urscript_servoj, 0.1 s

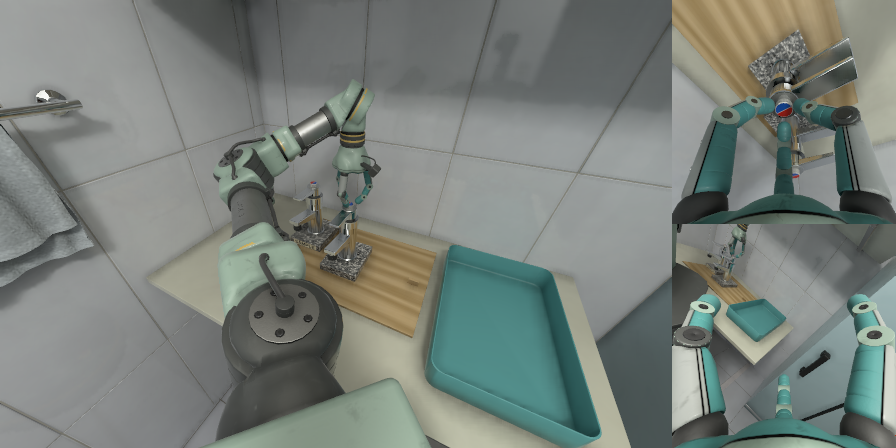R joints 17 52 44 125 -76 98 -139, 301 -285 405, 34 94 -7, 94 -33 7, 142, tips 0 -82 147, 71 41 147, -71 41 147. L joints 84 98 -60 92 -150 150 157, 262 643 240, 0 0 -100, -72 -70 0, 26, tips 0 21 146, 19 -10 147, -19 -11 147. Torso joints 415. Base. Head 72 35. Camera 42 92 578, 25 77 -58, 95 -31 0
servoj([0.3053, 0.9105, 0.7654, 2.1859, -1.3316, 1.7069, -2.4244]) # right
rq_move(0) # right
set_thumb([0.000, -0.082, 0.147]) # right
set_index([0.071, 0.041, 0.147]) # right
set_middle([-0.071, 0.041, 0.147]) # right
servoj([1.4621, 1.7152, -1.0539, 1.6110, -2.6205, 2.6177, 2.7396]) # left
rq_move(208) # left
set_thumb([0.000, 0.021, 0.146]) # left
set_index([0.019, -0.010, 0.147]) # left
set_middle([-0.019, -0.011, 0.147]) # left
set_torso([0.415])
set_base([0.000, 0.000, 0.0000])
set_head([1.2588, 0.6151])

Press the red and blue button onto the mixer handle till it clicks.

servoj([1.4527, 1.7130, -1.0388, 1.6089, -2.6326, 2.6315, 2.7280]) # left
